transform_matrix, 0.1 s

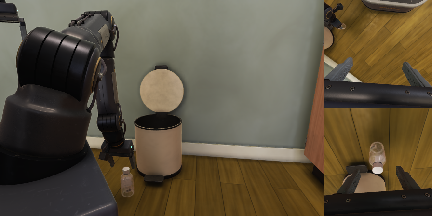R 370 -385 160, 26 -22 -94, 64 77 0, 79. L 441 -64 622, 0 0 -100, 0 100 0, 110. Camera -346 -179 588, 85 -47 -26, -49 -87 -2
right matrix: -0.724 0.639 0.260 0.370 0.600 0.769 -0.220 -0.385 -0.340 -0.003 -0.940 0.160; gripper: 0.079
left matrix: -1.000 -0.001 -0.001 0.441 -0.001 1.000 0.002 -0.064 0.001 0.002 -1.000 0.622; gripper: 0.110

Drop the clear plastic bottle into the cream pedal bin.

right matrix: -0.725 0.638 0.259 0.376 0.600 0.770 -0.219 -0.391 -0.340 -0.003 -0.941 0.135; gripper: 0.076
left matrix: -1.000 -0.001 0.000 0.441 -0.001 1.000 0.001 -0.064 0.000 0.001 -1.000 0.622
